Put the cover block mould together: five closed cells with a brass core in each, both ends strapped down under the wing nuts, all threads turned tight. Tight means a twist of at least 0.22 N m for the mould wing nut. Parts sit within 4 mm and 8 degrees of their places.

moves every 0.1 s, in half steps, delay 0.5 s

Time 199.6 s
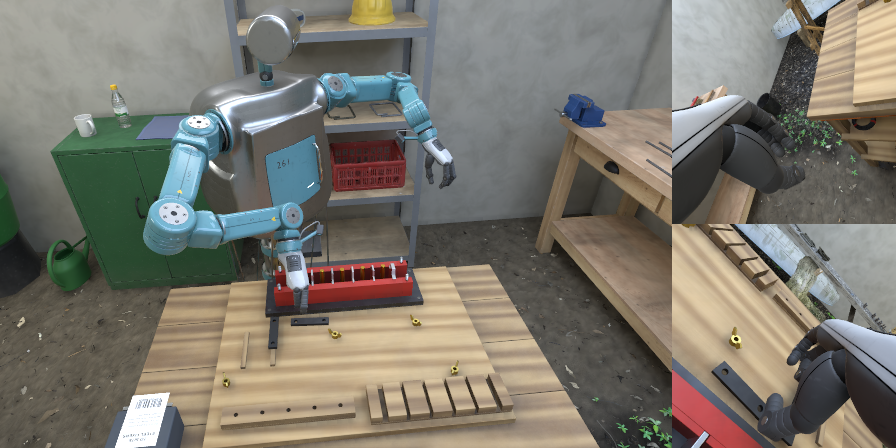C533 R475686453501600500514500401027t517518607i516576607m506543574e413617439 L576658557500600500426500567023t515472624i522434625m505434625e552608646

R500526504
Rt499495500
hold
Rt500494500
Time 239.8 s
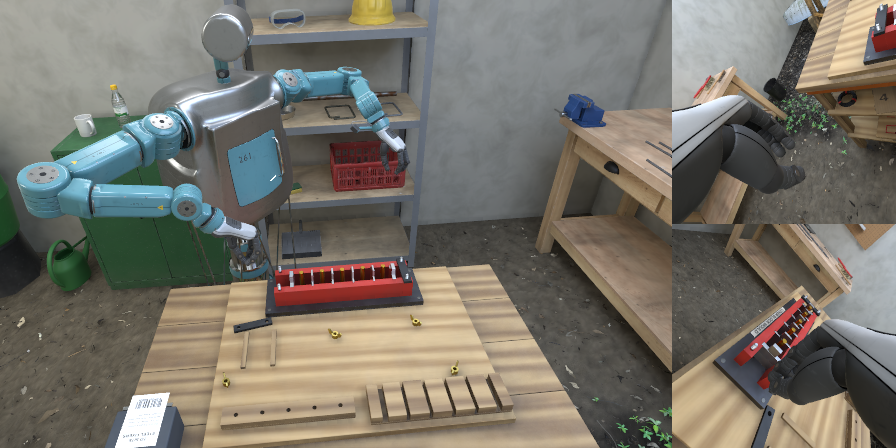C533 R438665473500600500598500520000t515542624i522551626m504550625e347601453 L543658581501600500418500558023t515472624i522434625m505434625e509608667

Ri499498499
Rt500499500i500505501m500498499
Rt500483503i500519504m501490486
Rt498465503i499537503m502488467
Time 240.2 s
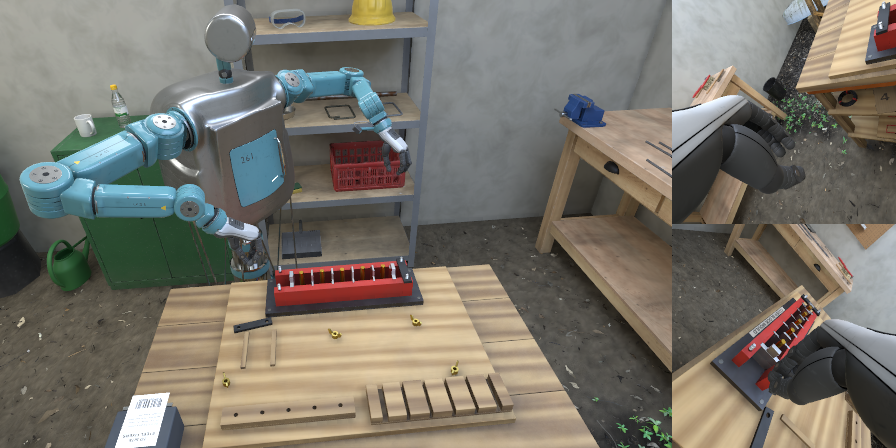C533 R439665473500600500598500520000t515542624i522551626m504550625e347601452 L544658581500600500418500558023t515472624i522434625m505434625e510609667

Rt498459500i495545497m502494458
Rt501463496i495531496m501502468
Rt502476495i495520495
Rt502487497
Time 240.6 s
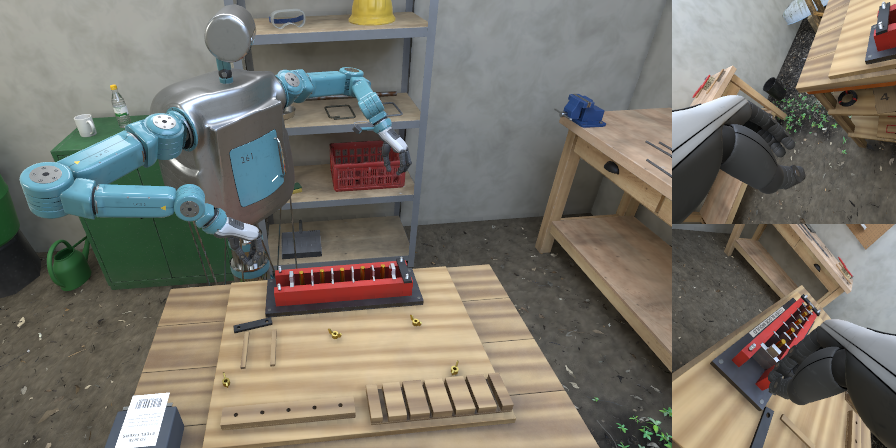C533 R439665473500600500598500520000t515541624i522554626m504549624e347601452 L545658581500600500418500558023t515472624i522434625m505434625e510609667

Rm500502497
Rm500502497
Rt500507501i500498500
R500506496500506500500t500513501i500493501
